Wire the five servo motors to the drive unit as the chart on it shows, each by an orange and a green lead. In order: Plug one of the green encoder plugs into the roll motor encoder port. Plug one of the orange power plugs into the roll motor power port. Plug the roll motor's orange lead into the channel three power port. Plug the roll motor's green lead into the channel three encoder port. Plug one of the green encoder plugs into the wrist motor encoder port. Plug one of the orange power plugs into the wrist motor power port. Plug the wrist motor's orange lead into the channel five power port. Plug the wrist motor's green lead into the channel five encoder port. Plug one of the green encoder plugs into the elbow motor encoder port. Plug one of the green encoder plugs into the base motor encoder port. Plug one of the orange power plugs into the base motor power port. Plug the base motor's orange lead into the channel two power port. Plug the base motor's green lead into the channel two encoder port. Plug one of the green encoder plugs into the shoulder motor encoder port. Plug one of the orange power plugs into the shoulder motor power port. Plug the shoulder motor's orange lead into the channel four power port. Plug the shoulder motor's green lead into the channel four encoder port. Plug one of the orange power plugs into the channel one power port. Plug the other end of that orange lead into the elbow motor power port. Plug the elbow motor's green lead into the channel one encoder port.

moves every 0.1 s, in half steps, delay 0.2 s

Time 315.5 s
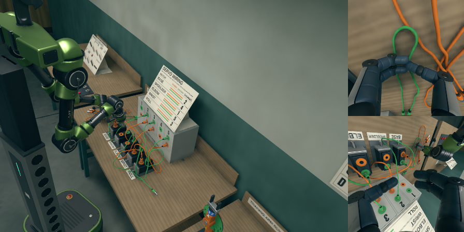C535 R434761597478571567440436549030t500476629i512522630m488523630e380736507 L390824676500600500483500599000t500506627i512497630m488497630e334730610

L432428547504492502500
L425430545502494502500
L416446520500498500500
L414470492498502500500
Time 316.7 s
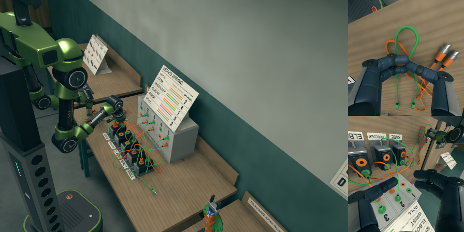C535 R434761597478571567440436549030t500476629i512522630m488523630e381736507 L362820675500600500483500598000t500506627i512497630m488497630e313737596

hold
hold
hold
hold
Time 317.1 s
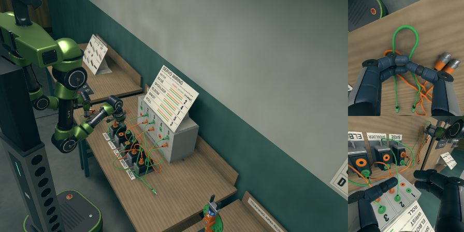C535 R433761597478571567440436549030t500476629i512522630m488523630e381736507 L359823675500600500484500599000t500506627i512497630m488497630e310737594

hold
hold
hold
Lt500489491i500509493m500508493
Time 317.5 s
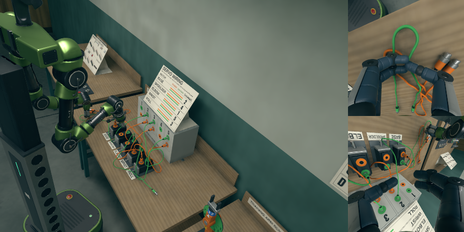C535 R433761597478571567440436549030t500476629i512522630m488523630e381736507 L359823675500600500483500599000t500506627i512497630m488497630e310737594

L498498498t500505499i500492499m500491499
Lt500520502i500480500m500480500
Lt500522503i500480501m500474501
Lt500521503i500479501m500479501
Lt500510501i500488501m500489501
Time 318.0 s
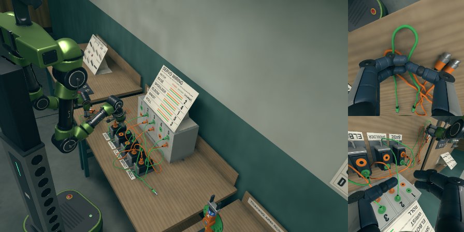C535 R433761597478571567440436549030t500476629i512522630m488523630e381736507 L359823675500600500483500599003t500511626i512491629m488491629e310737594

hold
hold
hold
hold
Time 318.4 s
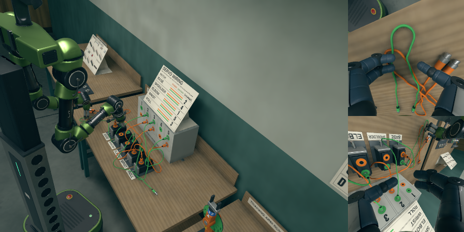C535 R433761597478571567440436549030t500476629i512522630m488523630e381736507 L359823675500600500483500599042t500530629i512472630m488471631e310737594

hold
hold
hold
hold
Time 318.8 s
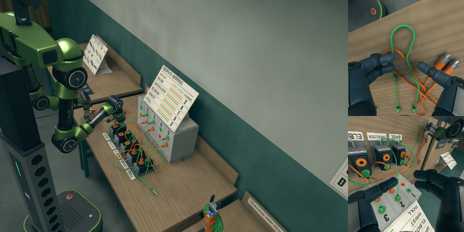C535 R433761597478571567440436549030t500476629i512522630m488523630e381736507 L359823675500600500483500599042t500530629i512471631m488471631e310737594

hold
hold
hold
L498500498
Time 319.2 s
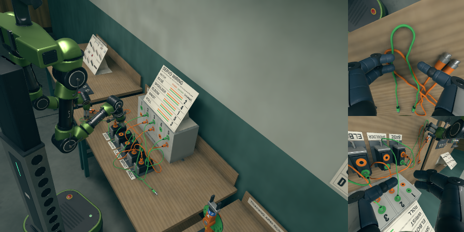C535 R433761597478571567440436549030t500476629i512522630m488523630e381736507 L359823675500600500483500599042t500530629i512471631m488471631e310737594

hold
hold
hold
hold
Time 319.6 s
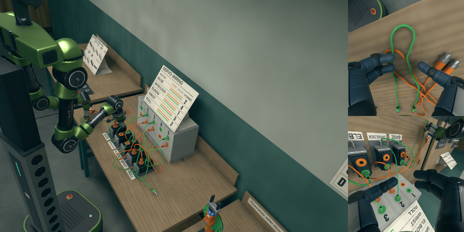C535 R433761597478571567440436549030t500476629i512522630m488523630e381736507 L359823675500600500483500599042t500530629i512471631m488471631e310737594

hold
hold
hold
hold
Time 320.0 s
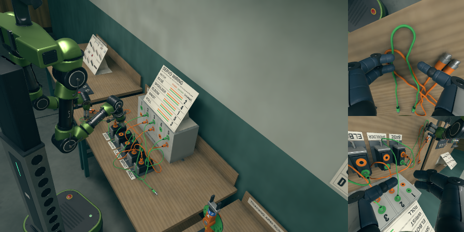C535 R433761597478571567440436549030t500476629i512522630m488523630e381736507 L359823675500600500483500599042t500530629i512471631m488471631e310737594

hold
hold
hold
hold
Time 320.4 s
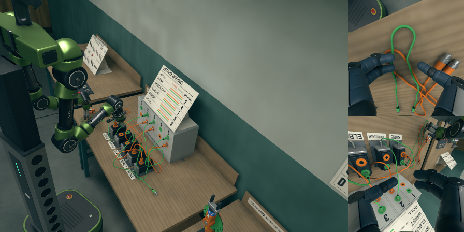C535 R433761597478571567440436549030t500476629i512522630m488523630e381736507 L359823675500600500483500599042t500530629i512471631m488471631e310737594

hold
hold
hold
hold
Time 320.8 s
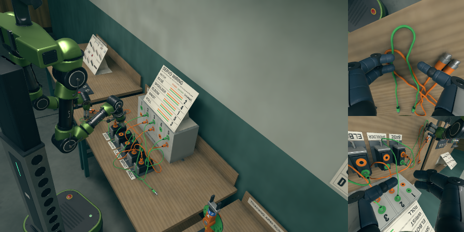C535 R433761597478571567440436549030t500476629i512522630m488523630e381736507 L359823675500600500483500599042t500530629i512471631m488471631e310737594

hold
hold
hold
hold
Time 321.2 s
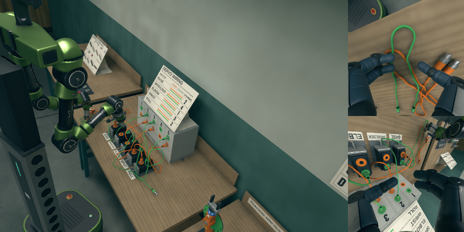C535 R433761597478571567440436549030t500476629i512522630m488523630e381736507 L359823675500600500483500599042t500530629i512471631m488471631e310737594

hold
hold
R515498483502512500500 L498470498t500498500i500503500m500503500
R537498467502526502500 L500438498t500495500i500505500m500505500
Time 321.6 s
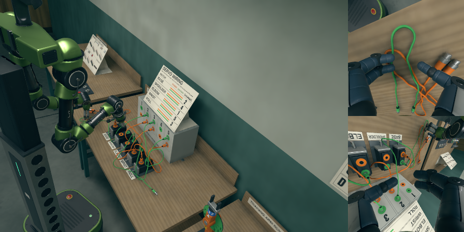C535 R433761597478571567440436549030t500476629i512522630m488523630e381736507 L359823675500600500483500599042t500530629i512471631m488471631e310737594

R560496446504544504500 L504408498500498500500i500505500m500505500
R577494433504558506500 L512390499t500498500i500501500m500501500
R590494420504568506500 L532376496498496496500t500495498i500504499m500504499
R597494413504572506500 L552366496498494494500t500498500i500502500m500501500
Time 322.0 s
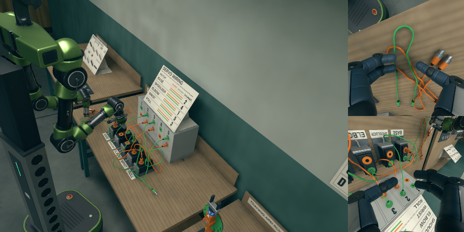C535 R439761593486570570448435555030t500476629i512522630m488523630e378735507 L359814675500600500483500599035t500527629i512475631m488475631e309738592

R599492407504574504500 L571358495499490490500t500495498i500504499m500505499
R599492403504576504500 L577356494497490490500t500501501i500500501m500500501
R598492397506576504500 L577358494497490488500t500501501
R592492392506576502500 L571366493497492490500m500499500
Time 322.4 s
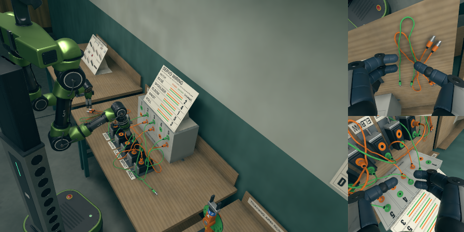C535 R456759579513568572477431569030t500476629i512522630m488523630e373735510 L366792674504600500480501598029t500523628i512477630m488477630e310737593

R587490386508576501500 L559388492499492490500m500499500
R579490381510576499500 L545412493499494492500
R571490377510578497500 L527448494
R563492376512576495500 L510474497
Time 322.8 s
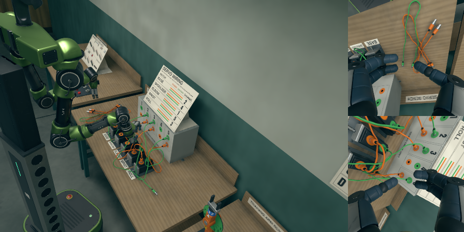C535 R473758561542566562510428569030t500476629i512522630m488523630e373735516 L379769674510599500474503597030t500524629i512477631m488477631e318736599

R555492380513572493500
R546492385513568493500
R535494402509556493500
R528496424506544494500
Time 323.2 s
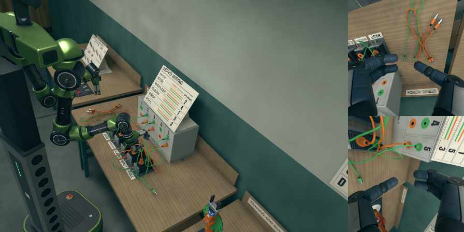C535 R486757540567561543536423553030t500476629i512522630m488523630e373735521 L383763673512599499473504596030t500524629i512477631m488477631e320735601

R515498453504526496500
R506498476502514498500
hold
R498498498
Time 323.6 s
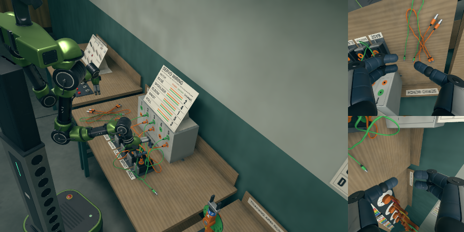C535 R492756525578557525546420537030t500476629i512522630m488523630e374736523 L383763673512599499473504596030t500524629i512477631m488477631e321735601

hold
hold
B503498500
B511490500
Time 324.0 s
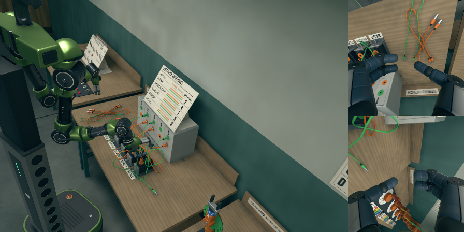C535 R492756524579557524547419536030t500476629i512522630m488523630e374736523 L383763673512599499473504596030t500524629i512477631m488477631e321735601

B522480500
B532472501
B539466501
B542462501
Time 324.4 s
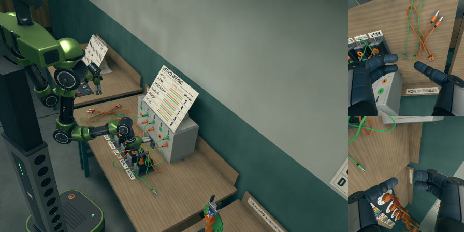C535 R496755525579556524546419536030t500476629i512522630m488523630e380736524 L387762674513599499473504596030t500524629i512477631m488477631e327735603

B542463501
B537467500
B530474500
B520483501
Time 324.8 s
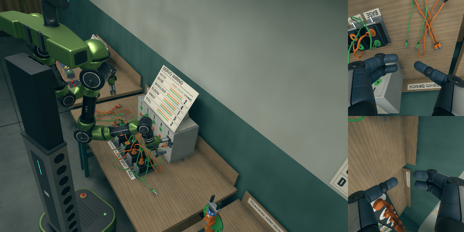C535 R523757532579557524547420536030t500476629i512522630m488523630e404736530 L413763680512599499473504596030t500524629i512477631m488477631e350735608

B508493500
hold
hold
hold
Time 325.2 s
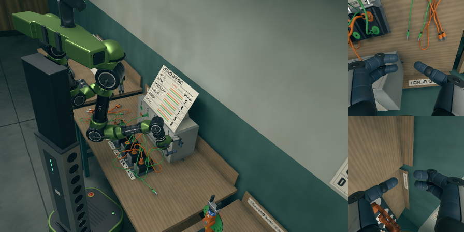C535 R535757534579557524547420536030t500476629i512522630m488523630e415736533 L425763683512599499473504596030t500524629i512477631m488477631e361735610

hold
hold
hold
hold
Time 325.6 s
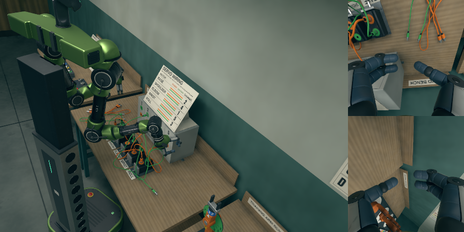C535 R532756534579556524547419536030t500476629i512522630m488523630e415736532 L423762682513599499473504596030t500524629i512477631m488477631e362735611

hold
hold
hold
hold
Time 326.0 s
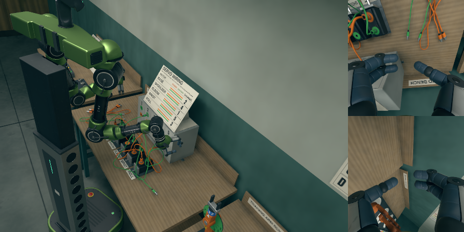C535 R534756534579557524547419536030t500476629i512522630m488523630e415736532 L424763682512599499473504596030t500524629i512477631m488477631e362735611

hold
R500504500 L500502500
R498514498e500516500 L498514498e500516500
R496532498e500534500 L496532498e500534500
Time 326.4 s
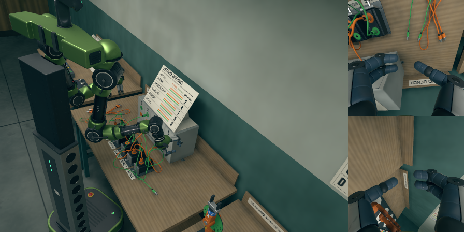C535 R533756534579557524547419536030t500476629i512522630m488523630e415736532 L424763682512599499473504596030t500524629i512477631m488477631e362735611

R496548498e500548500 L496550498e500548500
R498558500e498552500 L498558498e498552498
R498558500e498552500 L498560500e498552498
R498554498e500552500 L498554498e500552500
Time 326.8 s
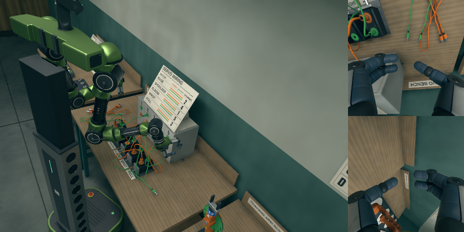C535 R533761534579557524547419536030t500476629i512522630m488523630e415740532 L424767682512599499473504596030t500524629i512477631m488477631e362740610

R498540498e504552500 L498540498e504550502
hold
hold
hold
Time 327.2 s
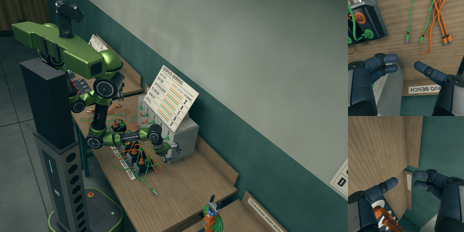C535 R533771534579557524547419536030t500476629i512522630m488523630e415749532 L424777682512599499473504596030t500524629i512477631m488477631e361749610

L498500500
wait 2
L498502500t500499500i500501500m500501500
L498518498
L500540498
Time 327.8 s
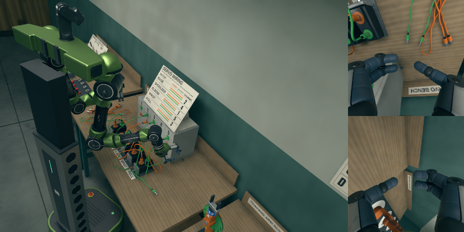C535 R533771534579557524547419536030t500476629i512522630m488523630e415751532 L424778682512599499473504596030t500524629i512477631m488477631e362751610

L500566498
L502584500
L502596500
L504602500
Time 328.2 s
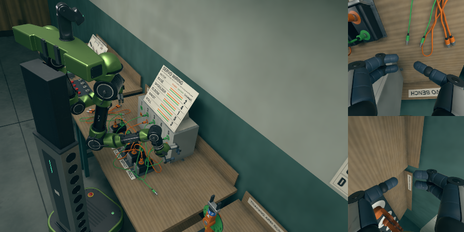C535 R533771534579557524547419536030t500476629i512522630m488523630e415751532 L424784682512599499473504596028t500523629i512478631m488478631e361751609

L502604498
L502604498
L502600498
L502594498
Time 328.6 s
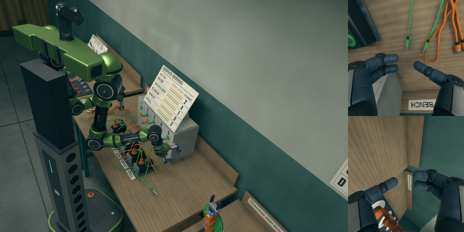C535 R533771534579557524547419536030t500476629i512522630m488523630e415751532 L425801683512599499473504596028t500523629i512478631m488478631e359751608

L502580498
L502562498
L500538500
hold
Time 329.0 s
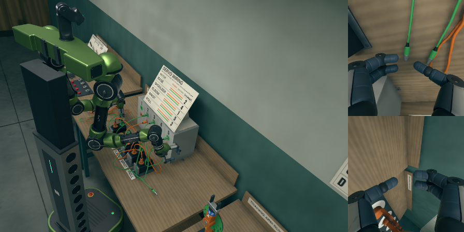C535 R533771534579557524547419536030t500476629i512522630m488523630e415751532 L425818683512599499473504596028t500523629i512478631m488478631e360751609

hold
hold
L494508496500502498500
L490516493500504498500
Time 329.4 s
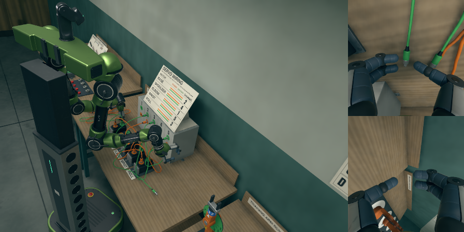C535 R533771534579557524547419536030t500476629i512522630m488523630e415751532 L426823683512599499473504596028t500523629i512478631m488478631e361751609

L490524493
L494528496
L496530498
L498528498
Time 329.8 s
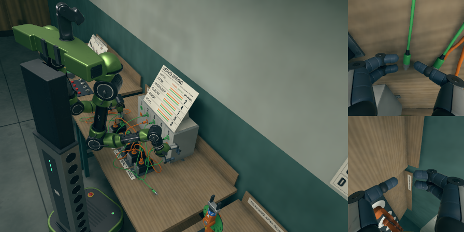C535 R533771534579557524547419536030t500476629i512522630m488523630e415751532 L425826682513599499475504597028t500523629i512478631m488478631e360751608

L498518498
hold
hold
Lt500501501
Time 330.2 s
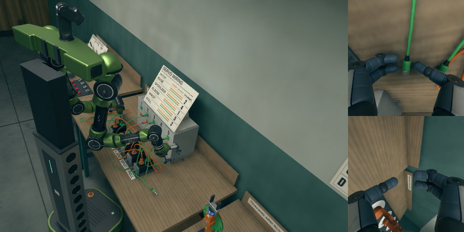C535 R533771534579557524547419536030t500476629i512522630m488523630e415751532 L425830682513599499475504597028t500522629i512478631m488478631e360751609

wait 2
L498504498t500496501i500505500m500505500
hold
Li500505500m500505500
Lt500496501i500505500m500505500
Lt500496501i500505500m500505500
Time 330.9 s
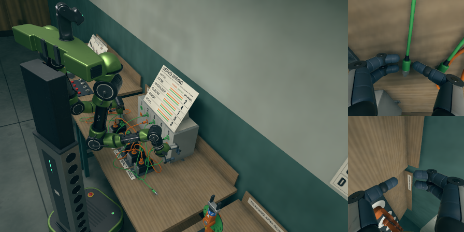C535 R533771534579557524547419536030t500476629i512522630m488523630e415751532 L425830682513599500475504597022t500520629i512481631m488481631e360751609

Lt500496501i500505500m500505500
Lt500496501i500505500m500505500
Lt500501501i500501500m500501500
Lt500493496i500506497m500506497
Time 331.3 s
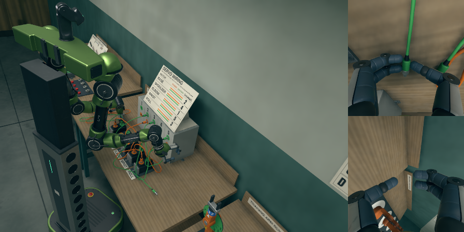C535 R533771534579557524547419536030t500476629i512522630m488523630e415751532 L425830682513599500475504597013t500516629i512486631m488486631e360751609

Lt500486490i500512493m500511493
Lt500480485i500516490m500516490
Lt500482487
hold
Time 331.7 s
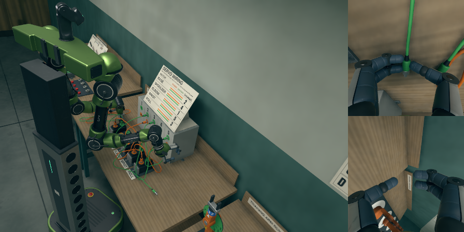C535 R533771534579557524547419536030t500476629i512522630m488523630e415751532 L425830682513599499475504597009t500514628i512488630m488488630e360751609

Lt500484489
hold
hold
hold
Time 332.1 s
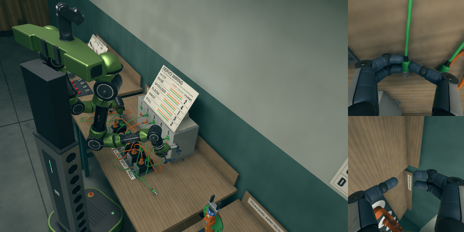C535 R533771534579557524547419536030t500476629i512522630m488523630e415751532 L425830682513599499475504597007t500512626i512488630m488488630e360751609

hold
hold
hold
L498470500
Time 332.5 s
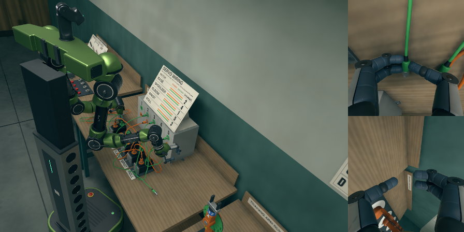C535 R533771534579557524547419536030t500476629i512522630m488523630e415751532 L425830682513599499475504597007t500512626i512488630m488488630e360751609

L498436500
L500402500t500487493i500513493m500513492
L500386498t500490495i500511494m500511493
L500378498t500488493i500513493m500513492
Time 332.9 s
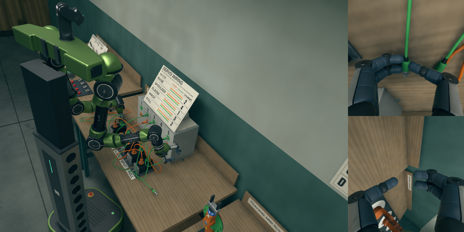C535 R533771534579557524547419536030t500476629i512522630m488523630e415751532 L425826682513599499475504597007t500512626i512488630m488488630e359751608

L500374500t500485491i500514492m500514491
L500372502498500498500t500483489i500516490m500516490
L499370508496498496500
L503364518491492485500
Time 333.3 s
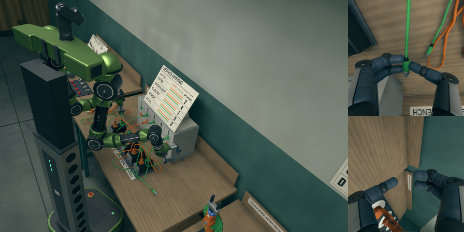C535 R533771534579557524547419536030t500476629i512522630m488523630e415751532 L425806682513599500475504597007t500513627i512488630m488488630e358752607

L504358530484486477500
L505350542477482464500
L506344555471478454500
L508340561466476445500
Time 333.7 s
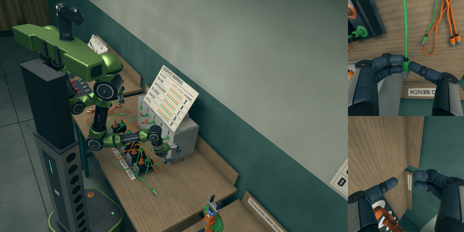C535 R533771534579557524547419536030t500476629i512522630m488523630e415751532 L425783684521598496471510595007t500512627i512488630m488489630e361751611

L509338563464476441500t500486491i500515491m500514491
L509338563462476439500t500484490i500516490m500516490
L508338561460474439500t500485491i500515491m500515491
L506340557456472439500t500488494i500512493m500512493
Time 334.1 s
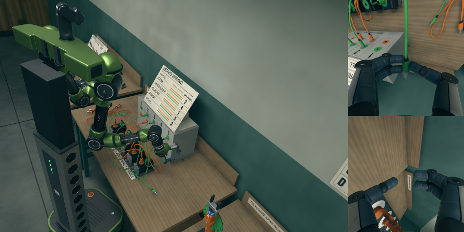C535 R533771534579557524547419536030t500476629i512522630m488523630e415751532 L428755694550585484466537586007t500512627i512488630m488489630e365746626

L506338555456470439500t500487492i500514492m500514492
L504338550454470439500t500487492m500513492
L503338546452468440500t500486492m500514492
L503338544448468442500t500488493i500512493m500512493
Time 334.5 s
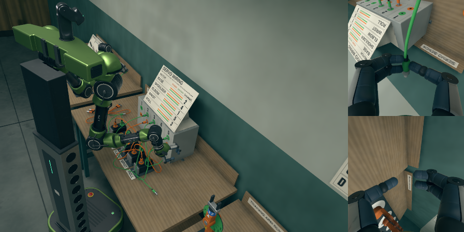C535 R533771534579557524547419536030t500476629i512522630m488523630e415751532 L431727704580556478472568568007t500513627i512488630m488489630e365738643

L503338542446466446500t500486492i500514492m500514492
L503342542443468454500t500484490i500515491m500515491
L505354544443470460500t500483489i500516490m500516490
L507378545448474468500
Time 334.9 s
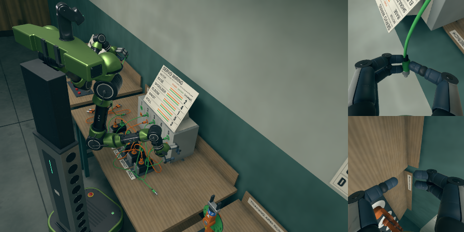C535 R533771534579557524547419536030t500476629i512522630m488523630e415751532 L432698713597519485489591540007t500513627i512488630m488489630e362731654

L511406547454476477500t500485491i500515491m500515491
L514432551457478481500t500487492i500513492m500513492
L518448557459480485500t500489494i500512493m500511493
L520466562461482487500
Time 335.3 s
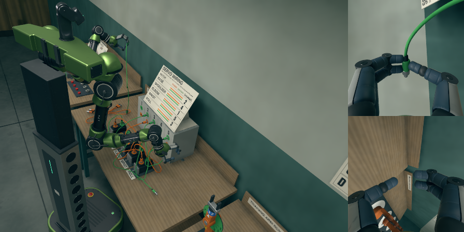C535 R533771534579557524547419536030t500476629i512522630m488523630e415751532 L433676722600496499504599509007t500513627i512488630m488489630e362723663

L523480566463482487500
L525496570465480489500
L525508568467480490500
L525522564469480492500t500487492i500513492m500513492
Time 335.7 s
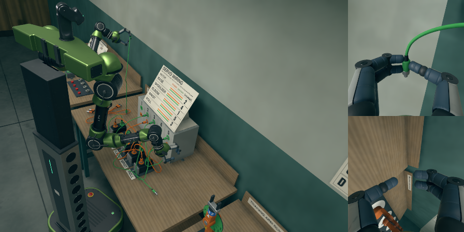C535 R533771534579557524547419536030t500476629i512522630m488523630e415751532 L437669733599489512513598486008t500513628i512488630m488489630e364717668

L524534560471482492500t500485490i500514491m500514491
L524544554472482494500t500483489i500516491m500516490
L523554546472482494500t500484490i500515491m500515490
L522562534474484496500t500487492i500513492m500513492
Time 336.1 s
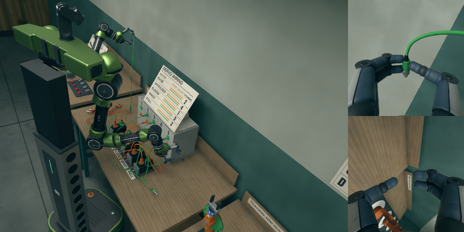C535 R533771534579557524547419536030t500476629i512522630m488523630e415751533 L441672745596487526521593469007t500513628i512488630m488489630e366714669

L518570523476486496500t500488494i500512493m500512493
L515578511476486494500t500489494i500511494
L512588499476486494500
L512606479474488494500
